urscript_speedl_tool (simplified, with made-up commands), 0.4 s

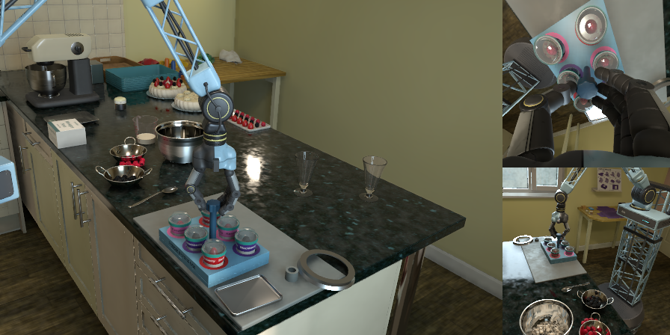R -70 613 1134, 0 100 -1, 99 0 14, 35, tips 0 -29 176, 30 23 178, 0 29 179, -30 23 178. Camera 782, 2 41 91, 100 -5 0

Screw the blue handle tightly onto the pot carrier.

speedl(in_tool([0.002, -0.002, 0.001, 0.01, 0.00, 1.95]), a=5)
rq_move(222)
set_thumb([0.000, 0.000, -0.002])
set_index([0.000, 0.000, 0.000])
set_middle([0.000, 0.005, 0.000])
set_ring([0.000, 0.000, 0.000])
